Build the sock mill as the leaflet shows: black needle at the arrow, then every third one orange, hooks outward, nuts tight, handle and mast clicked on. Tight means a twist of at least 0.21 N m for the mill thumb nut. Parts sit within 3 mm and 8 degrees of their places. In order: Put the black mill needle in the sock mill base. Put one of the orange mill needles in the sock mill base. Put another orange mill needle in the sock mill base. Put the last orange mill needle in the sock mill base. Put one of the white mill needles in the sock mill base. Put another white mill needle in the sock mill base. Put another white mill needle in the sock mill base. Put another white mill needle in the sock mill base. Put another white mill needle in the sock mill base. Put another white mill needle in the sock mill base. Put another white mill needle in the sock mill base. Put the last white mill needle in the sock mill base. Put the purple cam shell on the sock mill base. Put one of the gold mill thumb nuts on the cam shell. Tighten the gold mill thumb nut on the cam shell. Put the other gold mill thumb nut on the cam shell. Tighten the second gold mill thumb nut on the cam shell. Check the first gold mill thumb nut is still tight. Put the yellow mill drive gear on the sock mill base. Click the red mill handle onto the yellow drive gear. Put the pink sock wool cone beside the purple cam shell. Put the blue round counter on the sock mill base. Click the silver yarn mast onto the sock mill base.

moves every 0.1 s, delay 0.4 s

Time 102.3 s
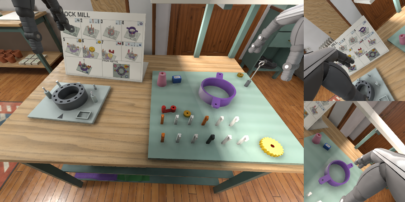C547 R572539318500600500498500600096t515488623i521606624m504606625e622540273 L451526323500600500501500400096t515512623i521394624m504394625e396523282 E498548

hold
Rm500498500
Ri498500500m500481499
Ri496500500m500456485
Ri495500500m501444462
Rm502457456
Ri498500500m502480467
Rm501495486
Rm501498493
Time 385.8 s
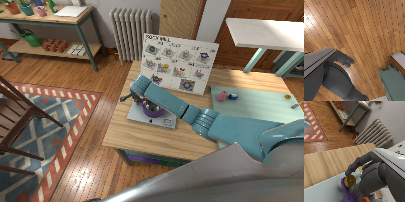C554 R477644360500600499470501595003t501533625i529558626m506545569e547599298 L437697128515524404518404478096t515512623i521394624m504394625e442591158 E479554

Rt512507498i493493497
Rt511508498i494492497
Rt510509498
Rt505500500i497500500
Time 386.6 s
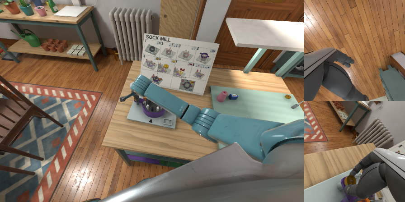C554 R477644360500600499470501595012t514527625i517564626m506545569e547599298 L438697128515524404518404478096t515512623i521394624m504394625e442591158 E479554

Rt486504500i514496500
Rt486507500i513493500
Rt492508499i507492499
Rt500509500i500491499
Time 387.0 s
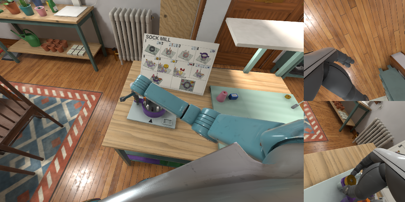C554 R477644360500600499470501595017t515524625i516567626m506545569e547599298 L438697128515524404518404478096t515512623i521394624m504394625e442591158 E479554

Rt506510499i495490498
Rt508510499i494491498
Rt508506500i495494498
Rt509506500i495494498
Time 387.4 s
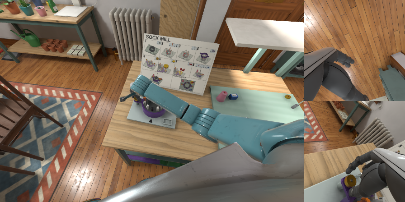C554 R477644360500600499470501595009t500529624i531561626m506545569e547599298 L438697128515524404518404478096t515512623i521394624m504394625e442591158 E479554

Rt510505499i495495497
Rt510506498i494495497
Rt511507498i493494497
Rt511507498i493493498
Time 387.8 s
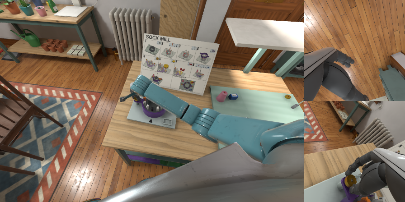C554 R477644360500600499470501595004t501532624i528558626m506545569e547599298 L438697128515524404518404478096t515512623i521394624m504394625e442591158 E479554

Rt510509498i494492498
Rt509510497i496491497
hold
Rt502498499i498502499
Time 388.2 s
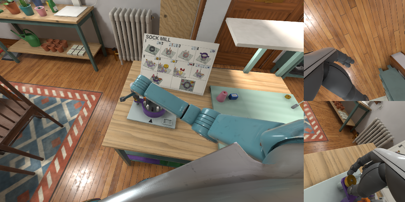C554 R477644360500600499470501595010t506529625i523562626m506545569e547599298 L438697128515524404518404478096t515512623i521394624m504394625e442591158 E479554

Rt501496500i499504500
Rt499496500i501504500
Rt493498500i506501500
Rt487502500i512498500
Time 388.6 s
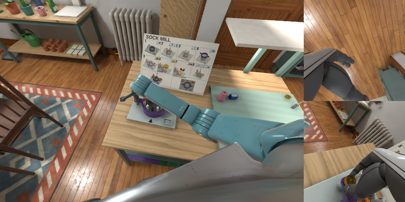C554 R477644360500600499470501595012t515527625i516564626m506545569e547599298 L437697128515524404518404478096t515512623i521394624m504394625e442591158 E479554

Rt485506500i514494500
Rt489508500i510493500
Rt497509500i503492499
Rt505510499i497490498
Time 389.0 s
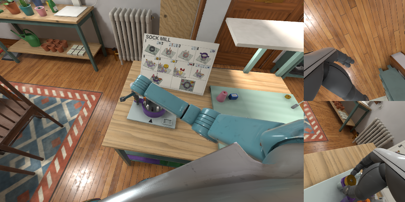C554 R477644360500600499470501595017t514524624i517567626m506545569e547599298 L438697128515524404518404478096t515512623i521394624m504394625e442591158 E479554

Rt508510499i494490498
Rt508506500
Rt508505499i495494498
Rt509505499i495495497
